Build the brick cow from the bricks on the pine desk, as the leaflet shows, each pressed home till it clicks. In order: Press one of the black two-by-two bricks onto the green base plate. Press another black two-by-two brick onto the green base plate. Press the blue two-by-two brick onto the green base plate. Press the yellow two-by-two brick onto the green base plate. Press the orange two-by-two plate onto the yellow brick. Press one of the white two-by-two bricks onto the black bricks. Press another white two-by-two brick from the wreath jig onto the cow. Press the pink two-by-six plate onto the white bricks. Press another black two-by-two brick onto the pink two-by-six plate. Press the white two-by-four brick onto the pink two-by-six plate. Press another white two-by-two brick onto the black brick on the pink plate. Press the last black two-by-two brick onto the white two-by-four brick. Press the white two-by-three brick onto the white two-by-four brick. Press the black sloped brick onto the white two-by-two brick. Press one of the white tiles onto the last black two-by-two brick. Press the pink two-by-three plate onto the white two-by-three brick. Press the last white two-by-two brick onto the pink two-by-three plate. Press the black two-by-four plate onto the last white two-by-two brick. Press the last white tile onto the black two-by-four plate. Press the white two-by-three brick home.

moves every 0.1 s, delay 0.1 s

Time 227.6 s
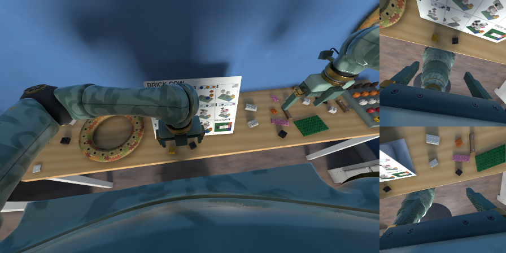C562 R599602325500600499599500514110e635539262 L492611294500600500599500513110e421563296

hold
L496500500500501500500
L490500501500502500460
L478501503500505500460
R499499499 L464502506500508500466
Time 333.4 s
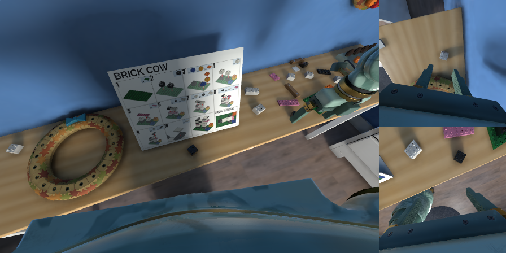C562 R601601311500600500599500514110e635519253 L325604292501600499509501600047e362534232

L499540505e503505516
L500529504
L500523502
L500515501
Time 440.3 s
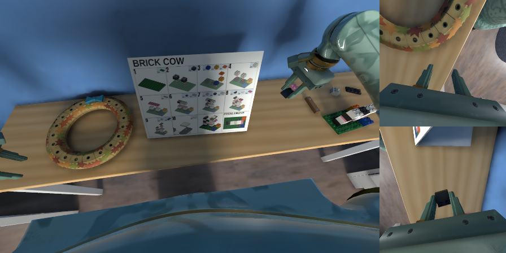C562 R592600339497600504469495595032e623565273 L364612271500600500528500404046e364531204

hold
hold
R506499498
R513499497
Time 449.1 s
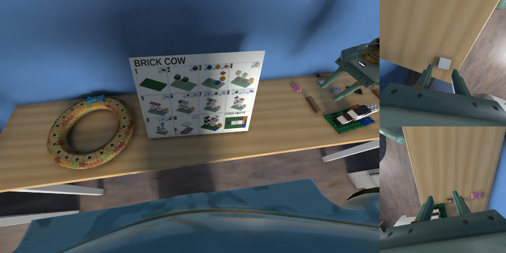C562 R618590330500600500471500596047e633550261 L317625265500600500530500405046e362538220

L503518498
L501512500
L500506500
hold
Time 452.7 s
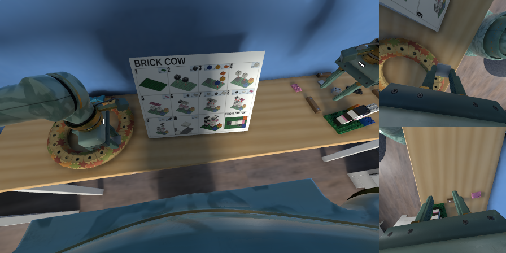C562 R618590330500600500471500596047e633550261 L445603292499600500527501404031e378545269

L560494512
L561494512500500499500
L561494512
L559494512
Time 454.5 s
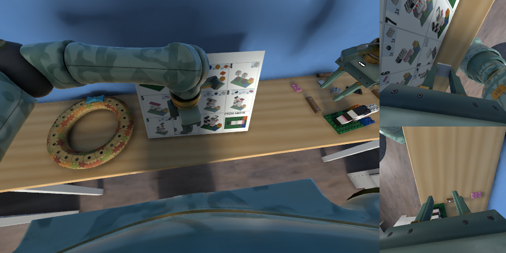C562 R618590330500600500471500596047e633550260 L496598303500600500527500404031e425541299

B500486500
B500482500
B500478500
B500474500
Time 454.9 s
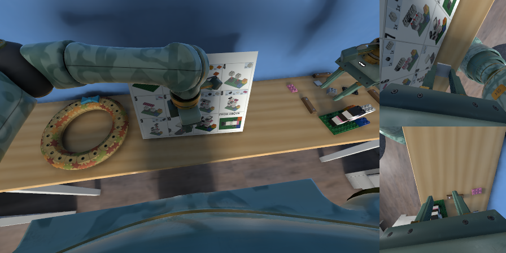C562 R618590330500600500471500596047e633550260 L496598303500600500527500404031e425541299

B500471500
B500468500
B500464500
B500461500
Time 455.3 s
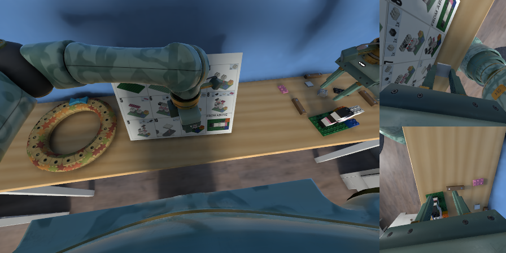C562 R618590330500600500471500596047e631550260 L496598303500600500527500404031e423541299

B500458500
B500455500
B501453500
B501451500
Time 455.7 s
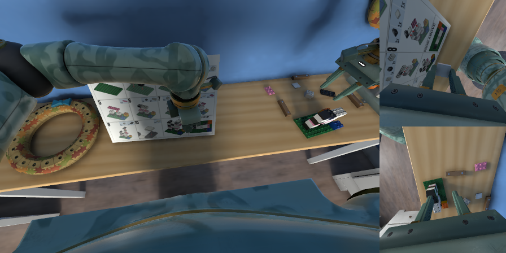C562 R618590330500600500471500596047e633550261 L496598303500600500527500404031e425541299

B500448500
B500446500
B500446500
B500445500
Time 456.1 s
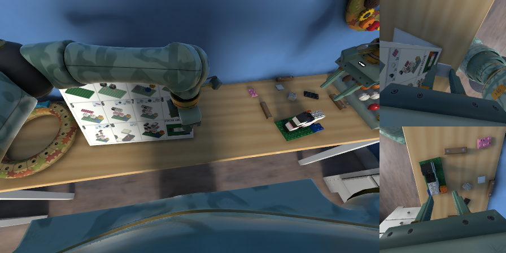C562 R618590330500600500471500596047e630550260 L496598303500600500527500404031e421541299

B500444500
B500443500
B500442500
B500442500
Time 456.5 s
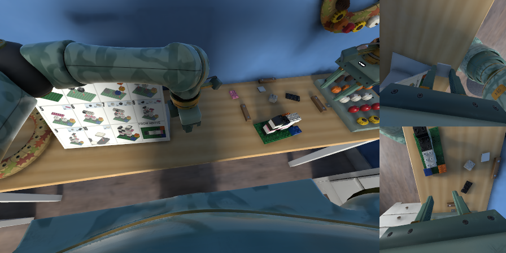C562 R618590330500600500471500596047e630550260 L496598303500600500527500404031e421541299

B500443500
B500444500
B500444500
B501445500
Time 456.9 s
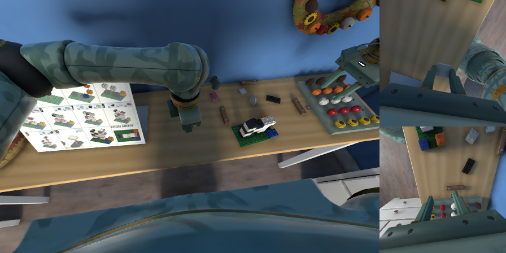C562 R618590330500600500471500596047e633550260 L496598303500600500527500404031e425541299

B501447500
B500449500
B500451500
B500453500
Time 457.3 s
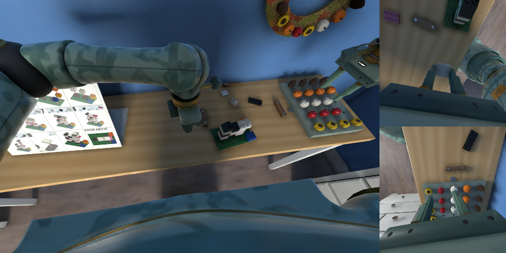C562 R618590330500600500471500596047e633550261 L496598303500600500527500404031e425541299

B500456500
B500458500
B500461500
B500464500
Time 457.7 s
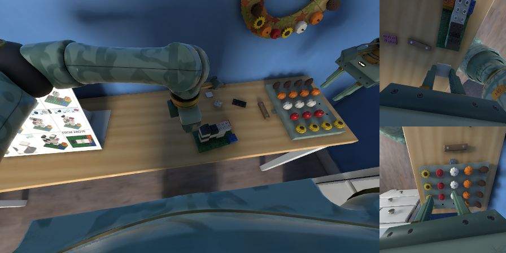C562 R618590330500600500471500596047e633550260 L496598303500600500527500404031e424541299

B500468500
B500471500
B500475500
B500479500
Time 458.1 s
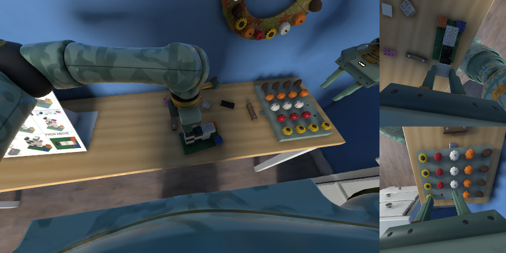C562 R618590330500600500471500596047e633550260 L496598303500600500527500404031e424541299

B500483500
B500486500
B500490500
B500495500
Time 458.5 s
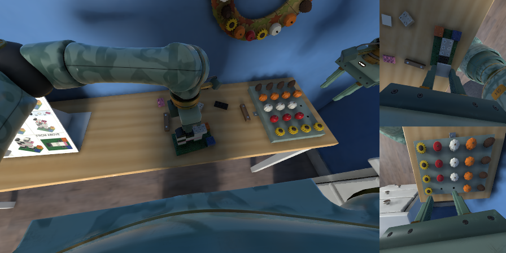C562 R618590330500600500471500596047e633550260 L496598303500600500527500404031e424541299

hold
hold
hold
hold
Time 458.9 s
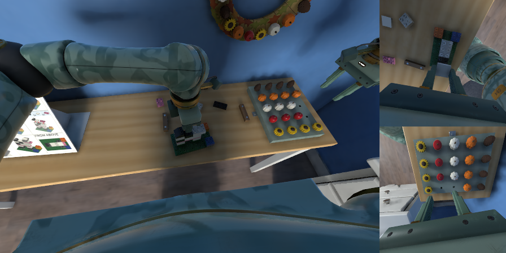C562 R618590330500600500471500596047e633550260 L496598303500600500527500404031e425541299

L500504500
L500508500
L500509500
L500507500
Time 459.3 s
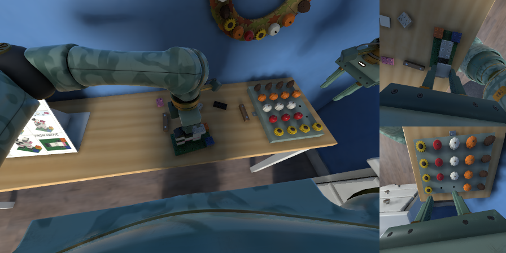C562 R618590330500600500471500596047e633550260 L496601303500600500527500404031e425543299

L500503500
hold
hold
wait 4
L500504500500499500500
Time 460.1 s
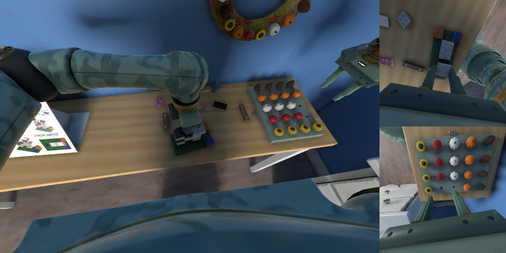C562 R618590330500600500471500596047e633550260 L496601304500600500527500404031e425544299

L501508500
L501510499
L500510499
L499508500
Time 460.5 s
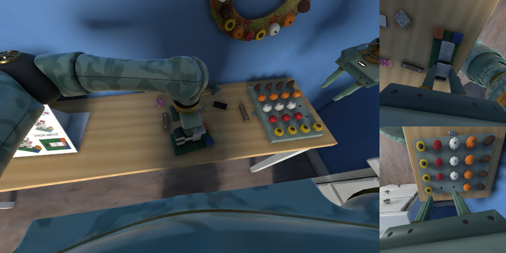C562 R618590330500600500471500596047e633550260 L497605303500600500528500404031e425547299

L498507500
L499506499
L499504499
L500503500
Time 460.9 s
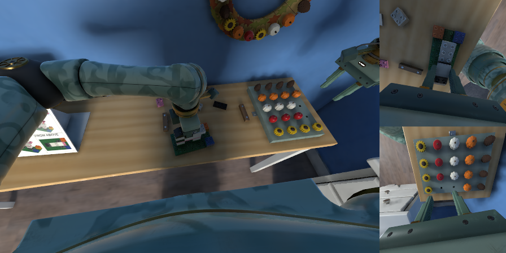C562 R618590330500600500471500596047e633550260 L496608303500600500528500404031e425548298

L500502500
hold
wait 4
L500504499
L500508499
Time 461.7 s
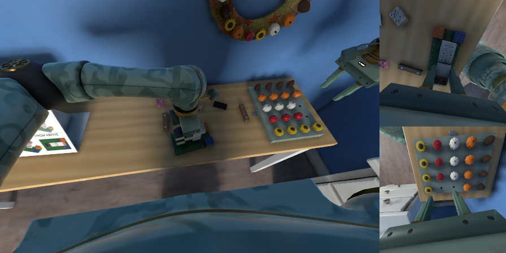C562 R618590330500600500471500596047e633550260 L496609304500600500528500404031e425549298

L500510499
L500510499
hold
hold
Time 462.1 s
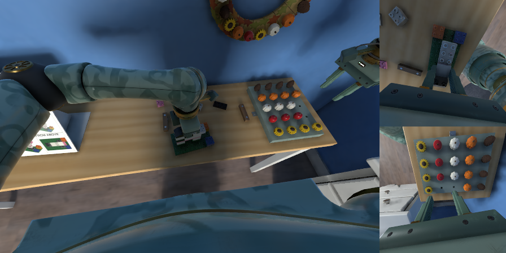C562 R618590330500600500471500596047e633550261 L496610304500600500528500404031e425550298

L500506499
L500502499
L500501499
hold
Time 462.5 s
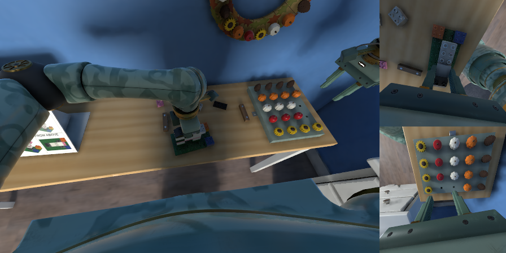C562 R618590329500600500471500596047e633550260 L496610303500600500528500404031e425549298

hold
hold
L500501500500500500510
hold
hold
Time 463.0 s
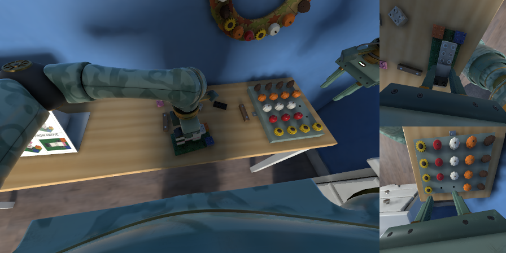C562 R618590330500600500471500596047e633549260 L496610304500600500528500404041e425550298

hold
L500499499500500500506
L500493499
L499486500500499500500
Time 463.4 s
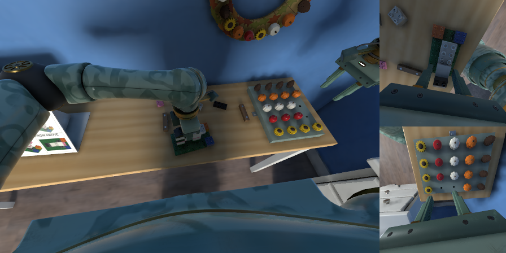C562 R618590330500600500471500596047e633549260 L496610303500600500528500404047e425550298

L498476502500494500500e498484502
L496469505500488500500
L491470512500483500500
L486476520500480500500
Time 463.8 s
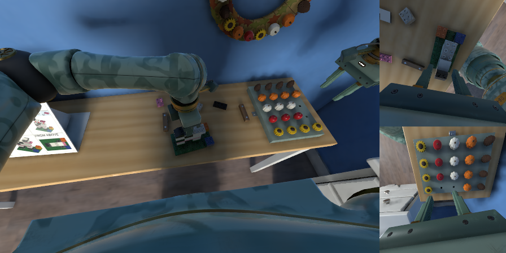C562 R618590330500600500471500596047e633550261 L495599305500600500539500408047e423540299

L482487527500477500500
L480497531500475500500
L478506533500472500500
L477511534500470500500
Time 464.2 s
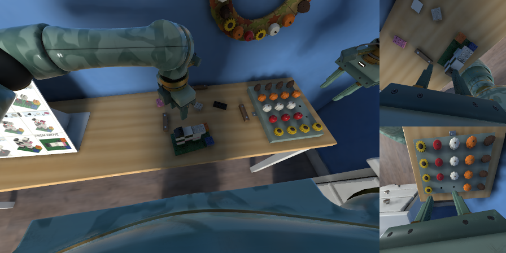C562 R618590330500600500471500596047e633550260 L487595317500600500569500428047e417535298

L478515534500470500500
L479516533500470500500
L479517532501469500500e496511498
L478519532501469500500
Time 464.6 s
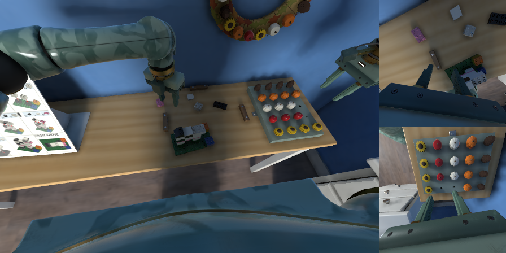C562 R618590330500600500471500596047e633550260 L477601332500600499594500466047e415538297

L478520533501470500500
L478521533501472500500
L481521530501476500500
L484520526501480500500
